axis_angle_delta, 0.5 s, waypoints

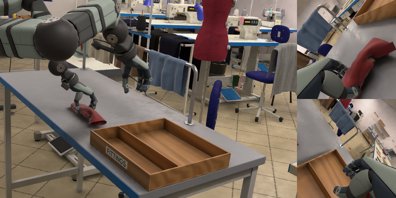R 477 -345 1037, 0 1 -100, 99 13 0, 38, tips 12 14 104, 18 65 105, 3 65 105, -11 66 102. L 505 -6 852, 6 -2 -100, -98 17 -6, 39, tips 14 -14 104, 18 -66 105, 3 -65 105, -10 -63 102. Base. Camera -175 -1245 1354, 59 75 -30, 80 -60 9

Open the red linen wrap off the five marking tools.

right gripper: 3.8; thumb: 0.0 0.0 0.0; index: 0.0 0.0 0.0; middle: 0.0 -0.1 0.0; ring: 0.0 0.0 0.0
left position: 0.3 0.0 0.9; rotation: -0.14 -0.98 0.15 12.0; gripper: 3.0; thumb: -0.1 -0.3 0.0; index: 0.0 0.5 0.0; middle: 0.0 0.4 0.0; ring: 0.0 0.1 0.0
base: 0.0 0.0 0.0
